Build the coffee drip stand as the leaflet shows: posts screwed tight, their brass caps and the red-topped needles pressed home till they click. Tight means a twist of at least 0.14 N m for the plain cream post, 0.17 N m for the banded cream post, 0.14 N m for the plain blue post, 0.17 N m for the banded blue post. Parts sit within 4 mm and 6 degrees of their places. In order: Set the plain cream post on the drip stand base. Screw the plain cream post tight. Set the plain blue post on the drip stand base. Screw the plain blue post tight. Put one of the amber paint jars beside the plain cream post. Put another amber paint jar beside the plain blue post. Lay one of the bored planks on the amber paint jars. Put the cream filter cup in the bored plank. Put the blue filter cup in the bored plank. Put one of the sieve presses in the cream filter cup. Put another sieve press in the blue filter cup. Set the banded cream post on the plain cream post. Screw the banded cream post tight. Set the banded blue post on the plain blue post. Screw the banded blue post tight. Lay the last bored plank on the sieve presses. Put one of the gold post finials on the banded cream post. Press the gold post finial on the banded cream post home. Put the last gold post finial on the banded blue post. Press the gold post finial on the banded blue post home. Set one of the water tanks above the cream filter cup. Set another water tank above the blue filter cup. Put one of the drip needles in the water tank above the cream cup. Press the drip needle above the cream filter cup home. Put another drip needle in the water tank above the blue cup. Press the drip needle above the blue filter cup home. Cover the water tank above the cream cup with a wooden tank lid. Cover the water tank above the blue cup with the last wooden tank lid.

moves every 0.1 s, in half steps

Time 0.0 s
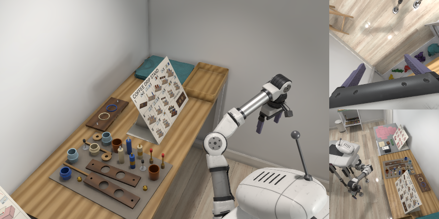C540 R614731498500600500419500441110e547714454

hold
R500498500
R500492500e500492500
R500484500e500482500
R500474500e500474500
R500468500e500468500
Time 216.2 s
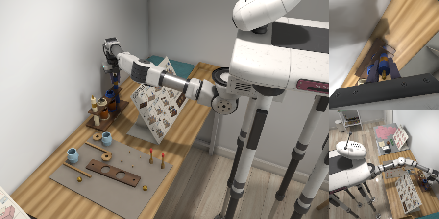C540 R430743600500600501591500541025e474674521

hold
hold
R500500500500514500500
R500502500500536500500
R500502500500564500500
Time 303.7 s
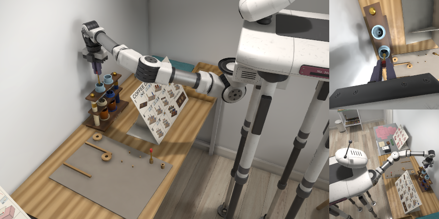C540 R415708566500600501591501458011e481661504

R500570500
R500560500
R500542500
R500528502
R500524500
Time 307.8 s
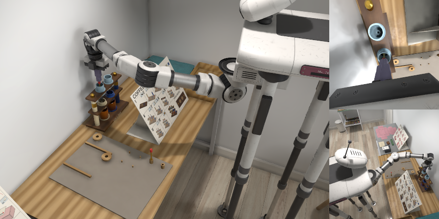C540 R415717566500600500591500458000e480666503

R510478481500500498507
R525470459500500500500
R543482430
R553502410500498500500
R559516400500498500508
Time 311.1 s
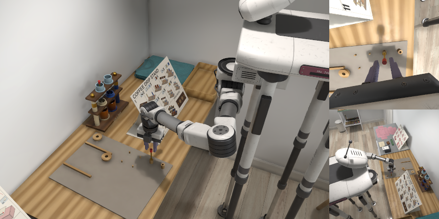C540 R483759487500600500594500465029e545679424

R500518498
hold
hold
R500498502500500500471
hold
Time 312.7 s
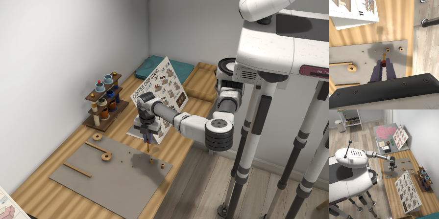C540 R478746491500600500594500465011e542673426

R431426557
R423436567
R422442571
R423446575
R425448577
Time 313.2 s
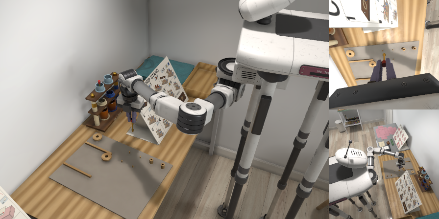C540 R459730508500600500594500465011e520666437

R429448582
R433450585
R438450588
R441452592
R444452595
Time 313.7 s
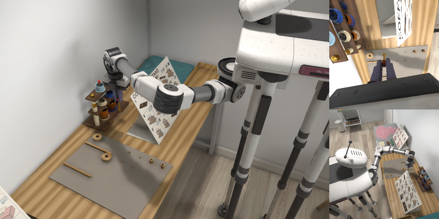C540 R443718530500600500594500465011e500661457

R447454598500502500500
R451456600
R455458601
R458460604
R461460606
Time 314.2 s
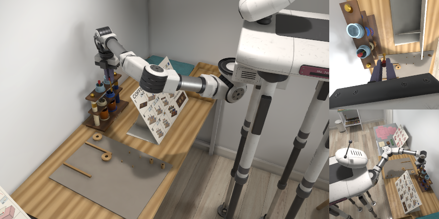C540 R431706556501600500593499464011e487658482

R465464609
R467466608
R470474603
R474486592
R482504564
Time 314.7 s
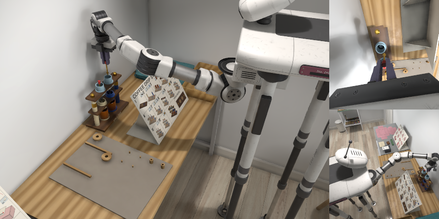C540 R424700580501600500593499464011e482657512

R490512535
R494512512
hold
hold
hold
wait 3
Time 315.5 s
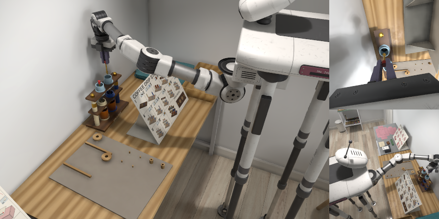C540 R423702584500600500593500464011e481659517

R502522500
R502544500
R500566498500500502500
R500570500
R502560500
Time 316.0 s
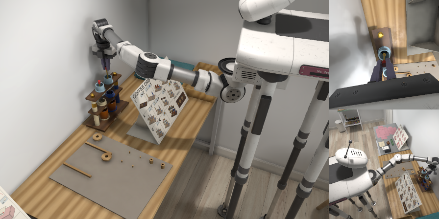C540 R423713584499600500593501464011e480664514

R500540500
R500528500
R500524502
R500514500
hold
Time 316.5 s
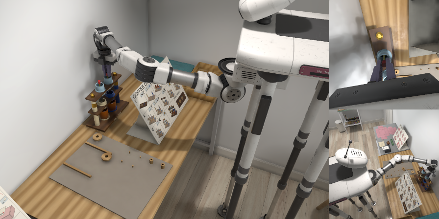C540 R423721584499600500593501464011e479667513

R500502500
hold
hold
R500502500498500500510
hold
hold
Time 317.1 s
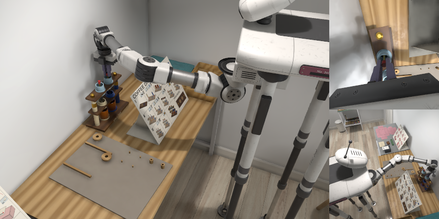C540 R423721584499600500593501464011e479667513

hold
hold
hold
R500492500
R500478500
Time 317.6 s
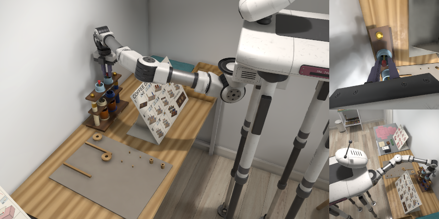C540 R423720584499600500593501464021e479667513

R500470500
R500470500
R500482500
R500492500
R500500500500500498500
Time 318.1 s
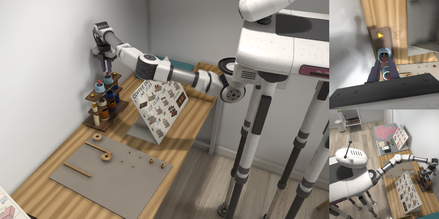C540 R423715584499600500593501464021e480664514

R500500500501500498478
hold
R500500498
hold
hold
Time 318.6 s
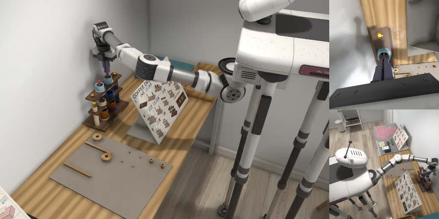C540 R423715584500600500593500464003e480665513

hold
R500502500
R500508500
R500516500
R500520500
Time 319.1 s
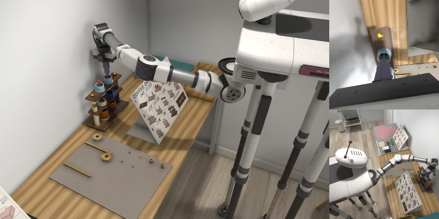C540 R423717584500600501593500464000e480665513

R500522500
R500528500
R498534500
R498534500
hold
R498532500498500499500
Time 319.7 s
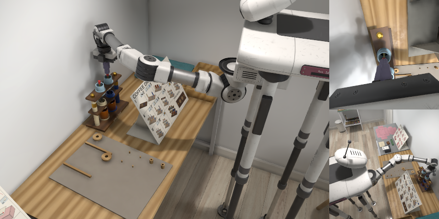C540 R423717584499600501593501464000e479666513

hold
hold
R500512500
R499490496500500498510
R496470481500500498508
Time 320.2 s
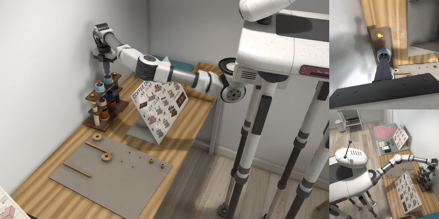C540 R423717584500600500593500464000e480665513

R493456459500500500518
R487466427
R482490404500498500530
R479510390
R479520390500498500536
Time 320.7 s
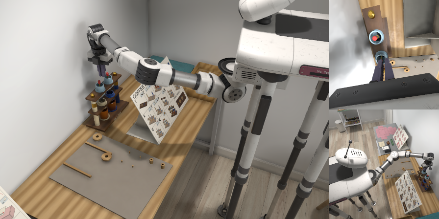C540 R419711565500600500594500465006e481662499

R479524390
R479532392500498498540
R481544398500498498540
R482560406500498500540
R485576419500500500535
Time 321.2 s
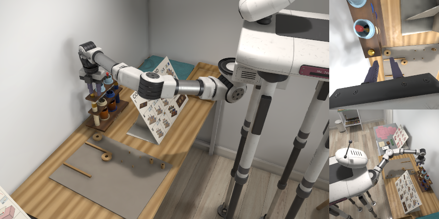C540 R414721539500600500594500466039e485667481

R489588433500500500525
R491600451
R494606464500498500500
R497602478
R499590488
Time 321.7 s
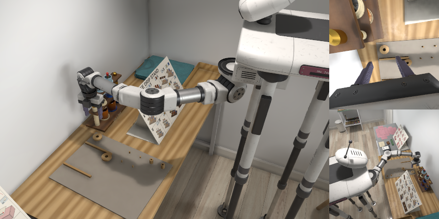C540 R412746527500600500594500467064e486679474

R499564494
R500538498
R500516500
R500506502
hold
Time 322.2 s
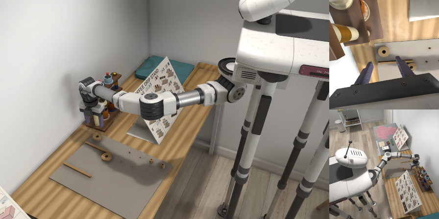C540 R412755526500600500594500467064e485684473

hold
hold
R500518500
R500540500
R500568500
R499582502
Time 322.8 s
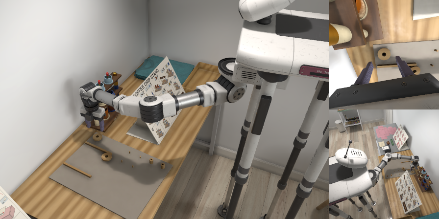C540 R412765526500600500594500467064e485687474

R499584502
R500574502
R500554498
R500534500
R500516500
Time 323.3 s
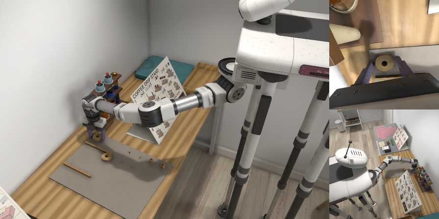C540 R412779526500600500594500467064e484696477

hold
hold
R500500500500500500480
hold
hold
hold
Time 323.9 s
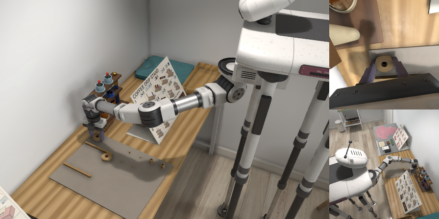C540 R412779526500600500594500467047e484697477

hold
hold
R500480500500500500495
R500456500
R500426498
R500408500
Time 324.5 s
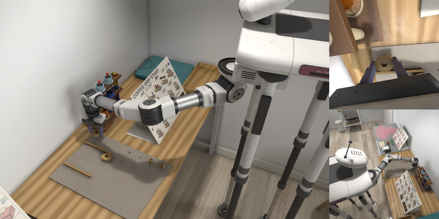C540 R412769526500600500594500467046e485692475

R498394500
R499390502
R497390507
R494392512
R487396524
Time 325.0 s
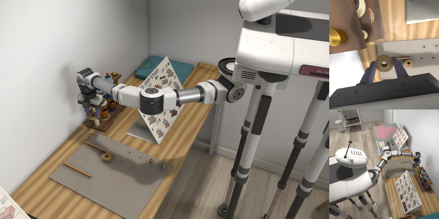C540 R411742528500600500594500467046e485678475

R480402539
R480412558
R483420570
R494428579500502500500
R505434585
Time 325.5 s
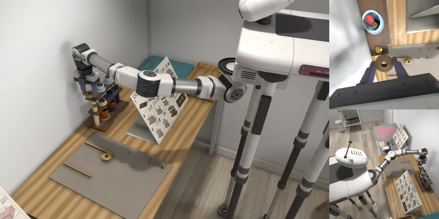C540 R408720544500600500594500466046e482669489

R518440588
R528448588
R531462581500502500500
R531478571
R521498546
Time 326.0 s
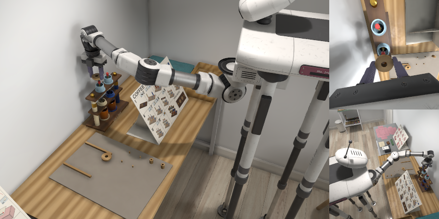C540 R415710564500600500594500465046e481663502

R509510522
R501512506
R500506502
hold
hold
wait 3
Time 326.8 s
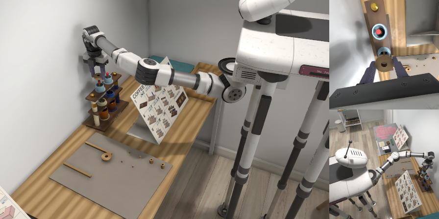C540 R415712566500600500594500465046e480664503

R500508498
R500516498
R500524500
R500526500
R500532500
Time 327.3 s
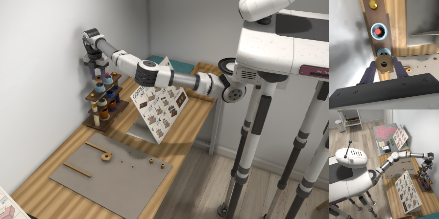C540 R415716566500600500594500465046e480666503

R500534500
R500534500
R500530500
R500520500
hold
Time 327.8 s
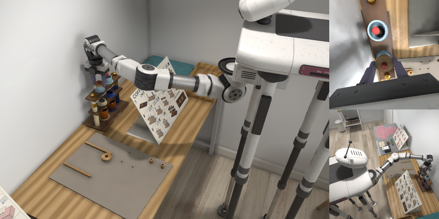C540 R415724566500600500594500465046e479669501

hold
R500502500500500500514
hold
hold
hold
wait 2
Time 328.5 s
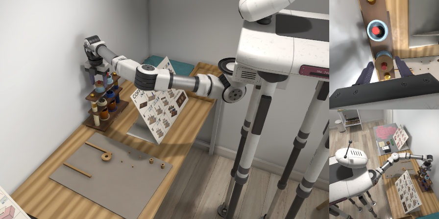C540 R415724566500600500594500465060e479669501

R500488500
R500470498
R502458483
R507460457
R512478429
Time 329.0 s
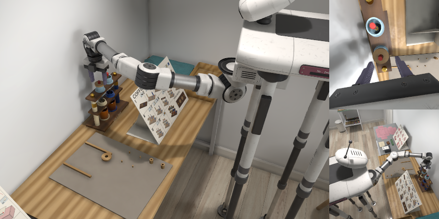C540 R416717560500600500594500465060e480666498

R516500408
R518524399
R519538397
R520544399500502500504
R518546401
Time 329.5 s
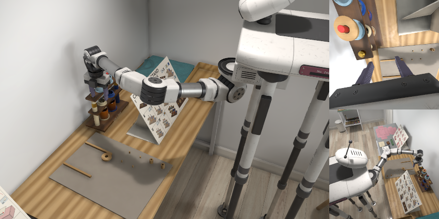C540 R421724535499600501594501465060e487667475

R518546401
R518546401
R516548402
R517550404
R516556408
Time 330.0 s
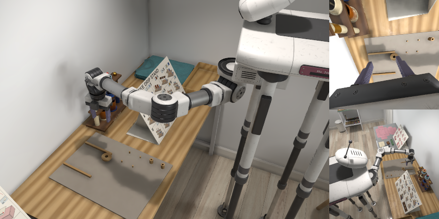C540 R425736510500600500594500465064e497672457

R517564414
R515576425
R513586433
R509588451
R505586468
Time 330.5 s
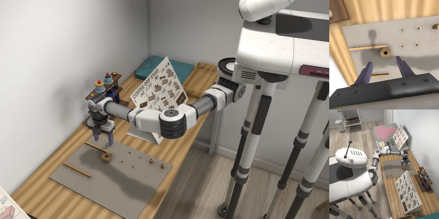C540 R429756494500600500594500465064e504681447

R502572483
R501548494
R500524498
R500510500
hold
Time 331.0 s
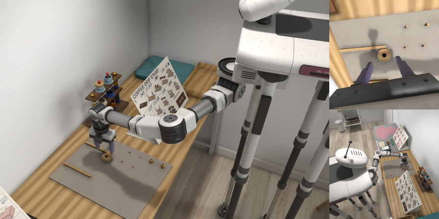C540 R429765492500600500594500465064e505687446

hold
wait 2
R502516501500502500500
R502536501
R502558501
R500562502
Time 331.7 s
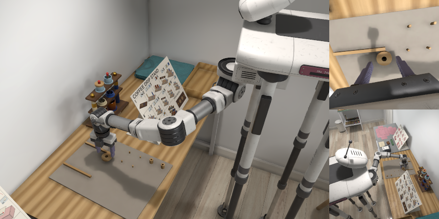C540 R429773492500600500593500464064e504690447

R500552500
R500532500
R500514500
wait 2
R500500500500500500480
hold
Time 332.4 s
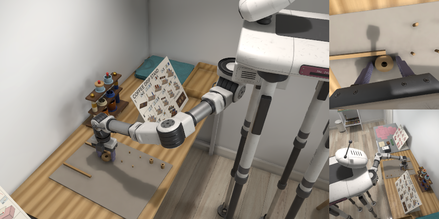C540 R429779493500600500593500464064e504694448

hold
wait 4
R500500500500500500496
hold
hold
R500478500500500500505
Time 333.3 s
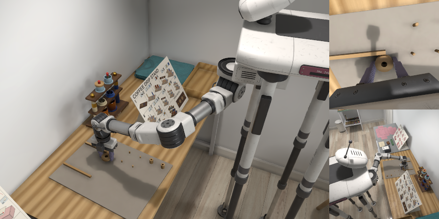C540 R429779493500600500593500464047e504694448

R500454502
R500422508
R499404521
R495396534
R497398550500502500500
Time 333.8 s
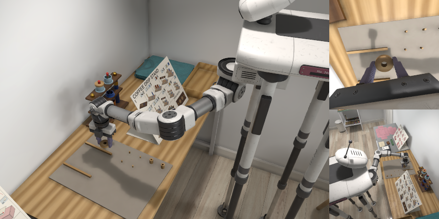C540 R429758498500600500593500464046e503684448

R496406564
R495414577
R495426585
R494432592
R493438596
